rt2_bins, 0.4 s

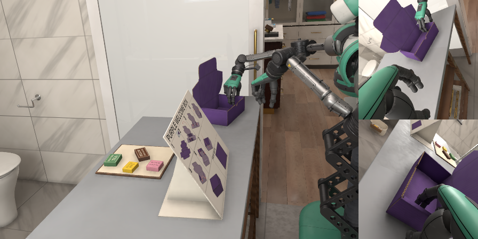R 588 -146 46, 3 8 -100, 24 97 8, 51, tips 15 15 124, 23 81 126, 7 81 126, -10 42 60, -22 40 56. L 394 267 192, -2 1 -100, -70 71 2, 40, tips 15 -19 125, 24 -74 125, 7 -74 125, -10 -40 66, -21 -39 59. Base. Camera 299 1531 645, 32 -87 -38, -95 -31 -8

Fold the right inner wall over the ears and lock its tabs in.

0 128 128 128 128 128 128 72 128 126 128 128 130 128 128 129 128 128 128 133 128 128 130 128 128 128 128 128 128 149 128 128 128 128 128 128 128 128 128 128 128 128 128 128 128 128 128 128
